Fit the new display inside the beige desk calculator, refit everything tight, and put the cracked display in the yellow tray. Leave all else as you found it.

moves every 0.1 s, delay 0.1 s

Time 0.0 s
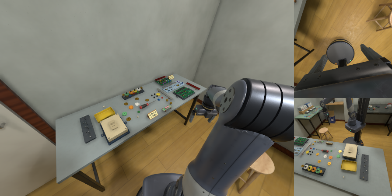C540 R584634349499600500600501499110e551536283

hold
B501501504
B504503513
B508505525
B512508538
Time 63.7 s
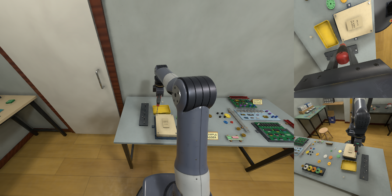C540 R519621387500600501490501401031e529543305

R500507499500495500500
R500504500500473500500
R500502500500453500500
R500503500500444500500
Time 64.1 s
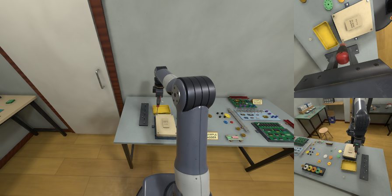C540 R519623387500600500498500400031e529543306

R500503500500443500500
R500503500500442500500
R500503500500442500500
R500503499500442500500
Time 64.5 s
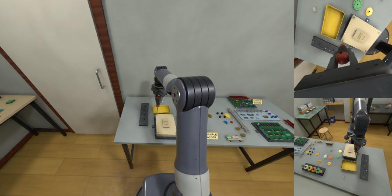C540 R519623387500600500573500432031e529543306

R500503499500442500500
R500503499500442499500
R500503500499442499500
R500503500499442500500
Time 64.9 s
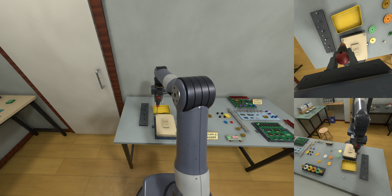C540 R519623387500600501599500512031e529543306

R500503499500442500500
R500503498500442500500
R500503499500443499500
R500503499499443499500
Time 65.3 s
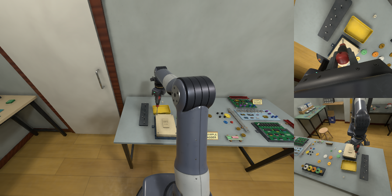C540 R518623387500600501555499584031e529543306

R501503499499442500500
R501503499500442500500
R501503498500442499500
R500503499500442499500
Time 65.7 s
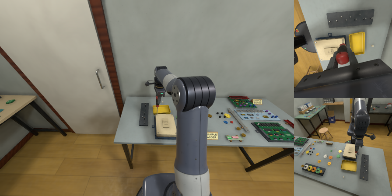C540 R519623387500600501472499596031e529543306

R501503499499442499500
R501503499499442499500
R501503499500446500500
R501503499500466500500
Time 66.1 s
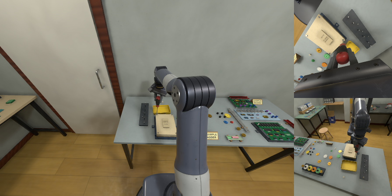C540 R518623387500600500409500541031e529543306

R501503499500487500500
hold
hold
R500497500500505500500
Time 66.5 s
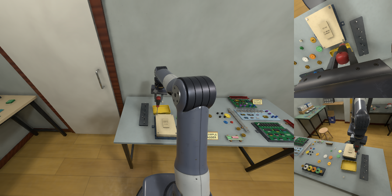C540 R519623387500600501401500512031e529543306

R500492500500511500500
R500492499500518500500
R501495499500526500500
R501498499500539500500
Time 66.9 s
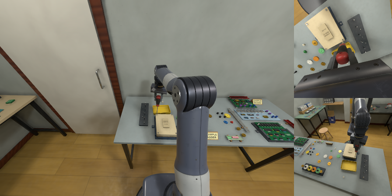C540 R518621387500600500404500528031e529543305

R501499499500551501500
R500499499500556501500
R500499500500557500500
R500499500500557500500
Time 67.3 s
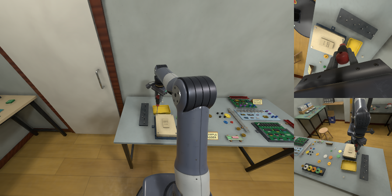C540 R518620387500600500445500584031e529543305

R501499499500557501500
R501499499501558501500
R501499499501558500500
R501499499500557500500
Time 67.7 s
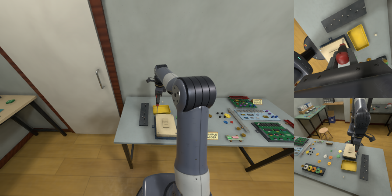C540 R518620387500600500529500596031e529543305

R501499499500557501500
R501500500500557501500
R501499499500558501500
R501499499500557501500
